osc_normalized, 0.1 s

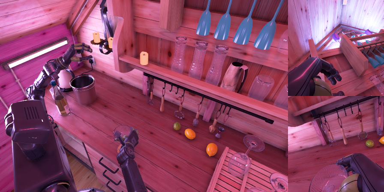R 416 26 175, -13 80 -58, 99 17 1, 96, tips 14 -8 124, 21 105 125, 3 102 126, -13 98 122, -28 98 106. L 389 322 552, 95 -25 -17, -16 5 -99, 20, tips 14 -29 125, 24 -64 125, 6 -64 126, -10 -40 66, -22 -39 59. Camera 190 -561 1001, 39 64 -66, 85 -52 0

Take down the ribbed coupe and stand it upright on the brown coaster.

[0.000, 0.000, -0.042, 0.037, 0.009, 0.000, -0.69, 0.000, 0.000, 0.000, 0.000, 0.000, 0.000, 0.000, 0.000, 0.000, 0.000, 0.000, 0.000, 0.000, 0.000, 0.000, 0.000, 0.000, 0.000, 0.000, 0.000, 0.000, 0.57, 0.000, 0.000, 0.000, 0.000, 0.000, 0.000, 0.000, 0.000, 0.000, 0.000, 0.000, 0.000, 0.000, 0.000, 0.000]
